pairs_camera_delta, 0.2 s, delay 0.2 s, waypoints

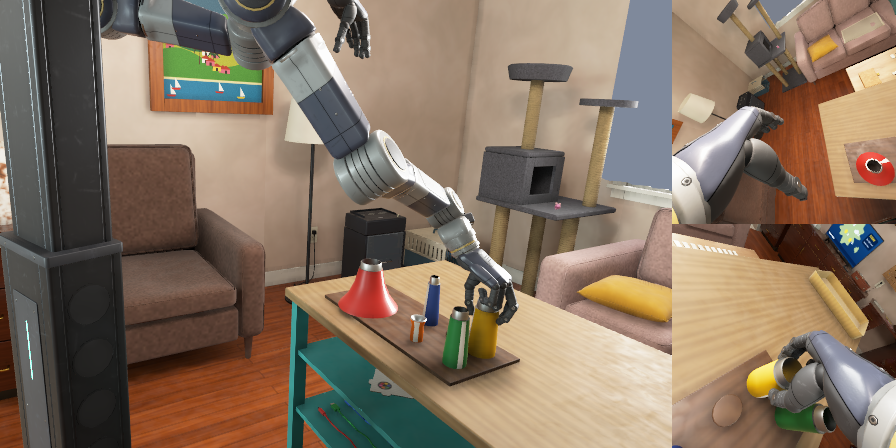R 311 184 1018, -5 97 25, 86 17 -48, 44, tips 15 16 124, 24 75 125, 6 75 125, -10 40 65, -21 39 59. L 38 -415 1180, -6 97 25, -60 17 -78, 96, tips 15 12 123, 21 -106 124, 4 -106 125, -13 -107 122, -28 -104 102. Camera 1272, 6 -97 -25

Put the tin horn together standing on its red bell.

R: position x=+0 y=-20 z=-4 rotation rx=-0.4 ry=-0.5 rz=-0.2 grip=-17 thumb thumb_x=+3 thumb_y=+37 thumb_z=-11 index index_x=-2 index_y=-18 index_z=-4 middle middle_x=+0 middle_y=-18 middle_z=-6 ring ring_x=+0 ring_y=+0 ring_z=-4 little little_x=+1 little_y=+1 little_z=-4 | L: position x=+0 y=+0 z=+0 rotation rx=+0.0 ry=+0.0 rz=-0.1
